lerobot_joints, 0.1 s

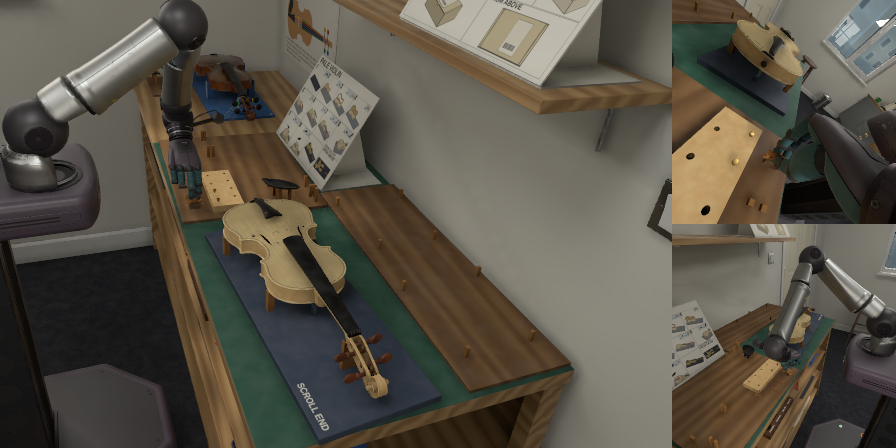R joints -4 58 47 108 118 -89 0, 379 127 49, 0 -14 -99, -4 -99 14, 0, tips 15 39 124, 24 51 125, 6 52 125, -10 40 64, -21 39 57. Torso joints 707. Base. Camera 150 -1195 775, 37 77 -52, 92 -39 8
{"j1.pos": -4.5, "j2.pos": 57.6, "j3.pos": 46.6, "j4.pos": 107.9, "j5.pos": 117.9, "j6.pos": -89.0, "j7.pos": -0.2, "grip.pos": 0, "thumb_x.pos": 15.2, "thumb_y.pos": 38.7, "thumb_z.pos": 123.9, "index_x.pos": 23.5, "index_y.pos": 51.5, "index_z.pos": 125.4, "middle_x.pos": 5.9, "middle_y.pos": 52.1, "middle_z.pos": 125.1, "ring_x.pos": -9.8, "ring_y.pos": 40.2, "ring_z.pos": 63.5, "little_x.pos": -20.9, "little_y.pos": 39.3, "little_z.pos": 57.5, "t1.pos": 707.4, "forward.pos": 0.0, "left.pos": 0.0, "turn_left.pos": 0.0}

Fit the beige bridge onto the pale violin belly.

{"j1.pos": -4.5, "j2.pos": 57.6, "j3.pos": 46.6, "j4.pos": 107.9, "j5.pos": 117.9, "j6.pos": -89.0, "j7.pos": -0.2, "grip.pos": 0, "thumb_x.pos": 16.2, "thumb_y.pos": 47.0, "thumb_z.pos": 121.1, "index_x.pos": 22.3, "index_y.pos": 46.9, "index_z.pos": 123.6, "middle_x.pos": 5.5, "middle_y.pos": 48.5, "middle_z.pos": 123.6, "ring_x.pos": -9.8, "ring_y.pos": 40.2, "ring_z.pos": 61.4, "little_x.pos": -19.9, "little_y.pos": 39.3, "little_z.pos": 54.5, "t1.pos": 707.4, "forward.pos": 0.0, "left.pos": -0.1, "turn_left.pos": 0.0}
